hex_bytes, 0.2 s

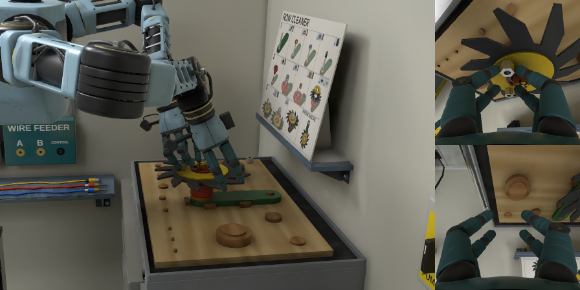R 35 385 1026, 41 91 8, -19 0 98, 42, tips 19 -29 131, 19 29 131, -19 28 131, -19 -29 131. L -57 431 1241, 35 93 -14, 36 0 93, 23, tips 19 19 131, 19 -20 131, -19 -19 131, -19 19 131. Base. Camera 563, 1 30 95, 100 -4 0

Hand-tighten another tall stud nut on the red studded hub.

800800800800800800A1680080080080080080080080080080080080081184E7F65F47F8311CBB800800800800800800800800800800800800800800800
